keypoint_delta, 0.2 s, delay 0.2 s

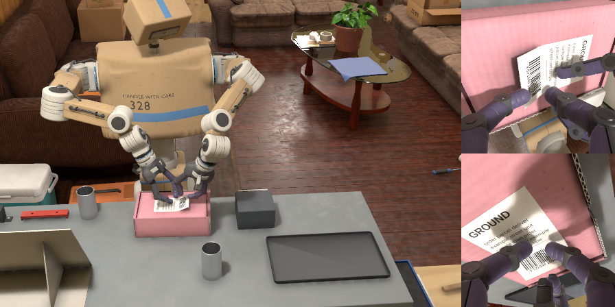R -188 1050 1451, 47 88 -8, 49 -18 86, 12, tips 0 -14 146, 0 15 147. L -141 1027 1439, -42 88 22, -90 -42 -4, 14, tips 0 15 146, 0 -16 146. Base. Camera 1142, 0 52 85, 100 0 0

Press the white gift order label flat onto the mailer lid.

R500510500489504488506497517t500484505i500500500 L501499499505502501497498501t500500500i500501500 B500500500
